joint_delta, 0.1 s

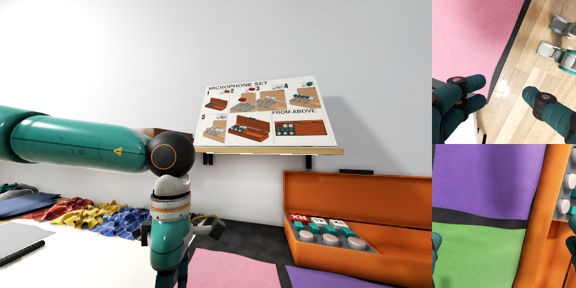R joints 21 37 7 121 46 -96 5, 463 -307 152, 51 20 -84, 80 26 54, 126, tips 0 -75 146, 12 74 147, -12 74 147. L joints 74 54 -73 114 -102 83 -85, 389 146 100, -1 0 -100, -94 -34 1, 37, tips 0 28 145, 12 -27 147, -12 -26 146. Torso joints 483. Base. Head 15 0. Camera 195 23 351, 97 26 0, 26 -97 0

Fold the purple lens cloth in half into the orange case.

R500488507496495470472500t500500500i500500500m500500500 L498499499498500499499501t500500500i500500500m500500500 B500500500 E500500
